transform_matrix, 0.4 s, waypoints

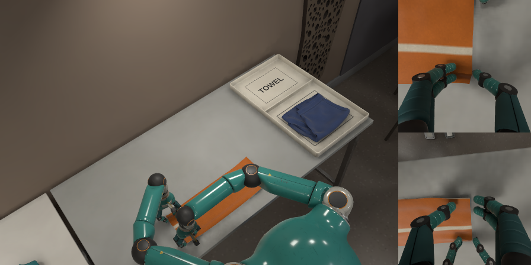R 411 226 831, 9 1 -100, 0 100 1, 32, tips 0 -25 145, 12 24 146, -12 24 146. L 542 228 825, -20 0 -98, 0 100 0, 30, tips 0 24 146, 12 -24 147, -12 -23 147. Base. Camera -245 495 2367, 55 -32 -77, -57 -82 -7
right matrix: -0.996 -0.003 0.093 0.411 -0.003 1.000 0.009 0.226 -0.093 0.009 -0.996 0.831; gripper: 0.032; thumb: 0.000 -0.025 0.145; index: 0.012 0.024 0.146; middle: -0.012 0.024 0.146
left matrix: -0.980 -0.001 -0.197 0.542 0.000 1.000 -0.004 0.228 0.197 -0.004 -0.980 0.825; gripper: 0.030; thumb: 0.000 0.024 0.146; index: 0.012 -0.024 0.147; middle: -0.012 -0.023 0.147
base: 0.000 0.000 0.000

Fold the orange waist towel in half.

right matrix: -0.996 -0.003 0.093 0.411 -0.002 1.000 0.009 0.225 -0.093 0.009 -0.996 0.823; gripper: 0.033; thumb: 0.000 -0.025 0.146
left matrix: -0.981 0.000 -0.196 0.542 0.000 1.000 -0.004 0.228 0.196 -0.004 -0.981 0.817; index: 0.012 -0.023 0.147
